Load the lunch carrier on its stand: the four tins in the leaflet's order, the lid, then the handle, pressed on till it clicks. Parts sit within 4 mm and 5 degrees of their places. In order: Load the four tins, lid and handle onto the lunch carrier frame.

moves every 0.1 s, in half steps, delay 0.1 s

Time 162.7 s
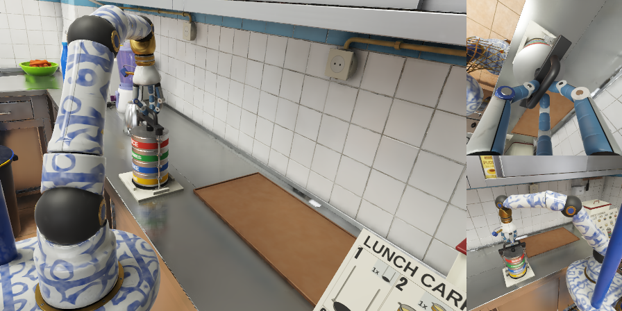C524 R439582508509599506580489559016t500482648i513508647m487508647e432521422

R500516500t500489497i514506498m487506498
R500514500t500481498i519509499m480510498
Rt500480500i517510500m482510500
Rt500482501i515509501m484510501
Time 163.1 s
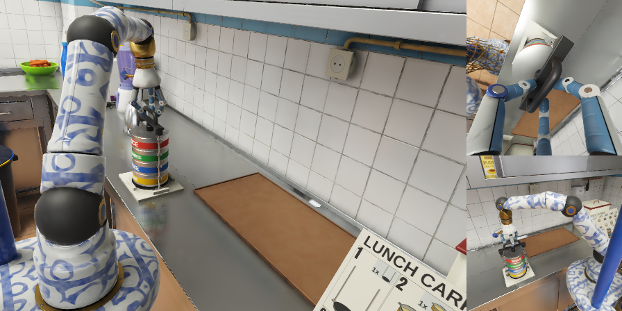C524 R439584508509599506580489559038t500473645i524513645m476513645e432521422

R501494499m491506501
R500470500m495503501
R499444499
R492430494
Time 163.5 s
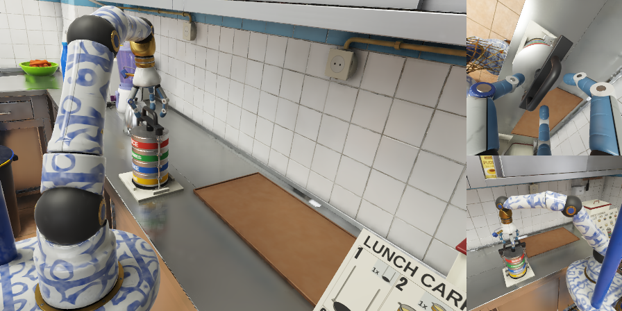C524 R439581508509599506580489559072t500456646i538522646m462522646e432521422

R482428486
R463444471
R443466457
R429482448
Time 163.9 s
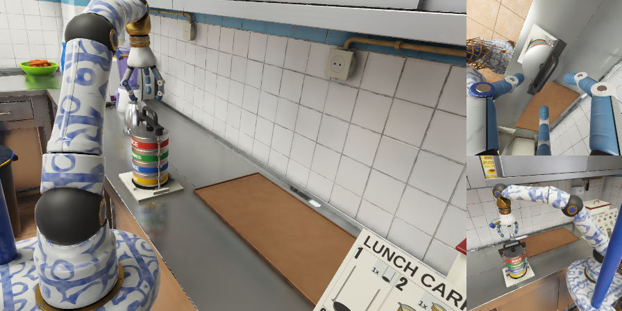C524 R435567504509599507580489559074t500455646i539522646m461522647e431520420

R427490448
R439494455
R457496466
R477498483
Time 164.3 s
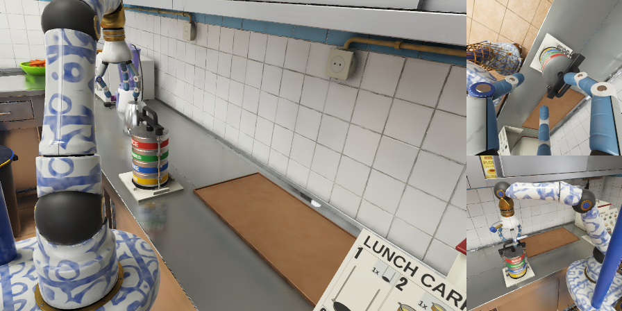C524 R420564494509599507580488559074t500455646i539522646m461522647e427514410

R492498494
hold
hold
hold
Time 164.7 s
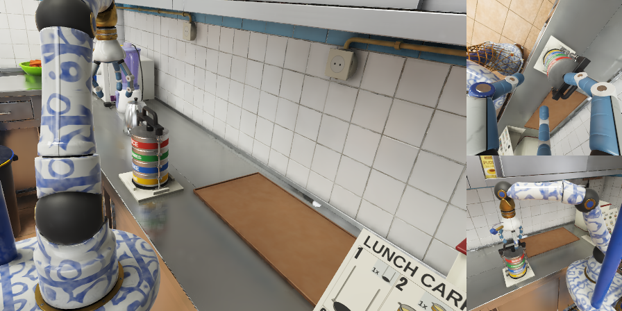C524 R417564491509599506580489559074t500455646i539522646m461522647e426513408

hold
hold
hold
hold
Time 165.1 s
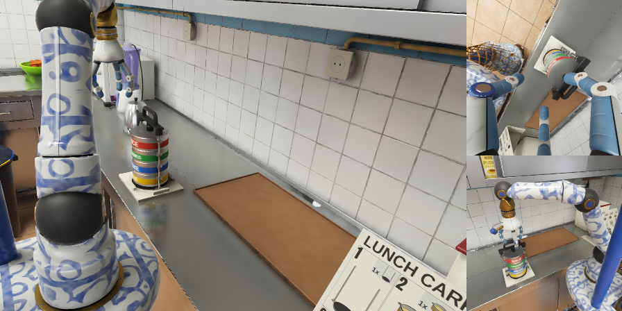C524 R417564491509599506580489559074t500455646i539522646m461522647e426513408

hold
hold
hold
hold
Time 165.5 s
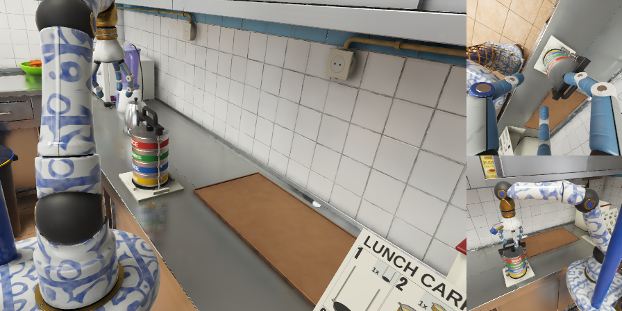C524 R417564491509599506580489559074t500455646i539522646m461522647e426513408

done
